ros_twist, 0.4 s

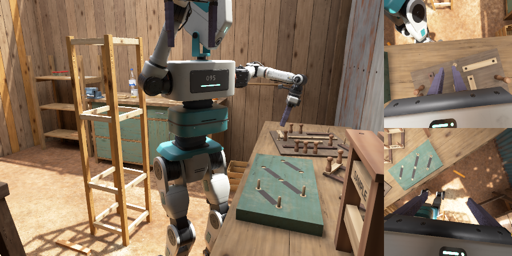R 405 -241 544, 0 0 -100, 0 -100 0, 128. L 106 527 123, -19 -20 -96, -70 71 -1, 25. Base. Camera 1126 -659 515, -83 48 -27, 50 87 -1

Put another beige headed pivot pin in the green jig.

right_twist: {linear: {x: 0.000, y: 0.000, z: 0.000}, angular: {x: 0.00, y: 0.00, z: 0.00}}
right_gripper: {position: 0.128}
left_twist: {linear: {x: -0.039, y: 0.045, z: -0.053}, angular: {x: 0.02, y: -0.01, z: -0.14}}
left_gripper: {position: 0.025}
cmd_vel: {linear: {x: 0.000, y: 0.000}, angular: {z: 0.000}}
